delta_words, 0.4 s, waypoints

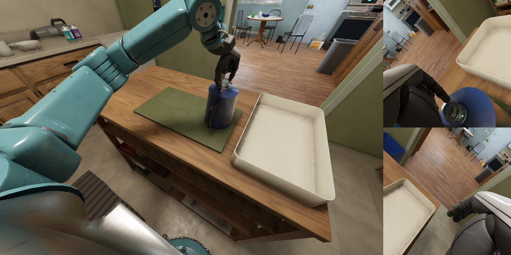R 360 33 144, 0 100 0, 50 0 87, 96, tips 15 -12 123, 21 106 124, 4 106 125. L 114 210 420, 2 100 1, -76 2 -65, 28, tips 15 -17 124, 15 -77 125, 7 -44 71. Camera 1246, 0 72 69, 100 0 0

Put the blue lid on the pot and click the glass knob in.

R right 0 L up 12 tipleft 1 open 2t500503500i500497500m499501503
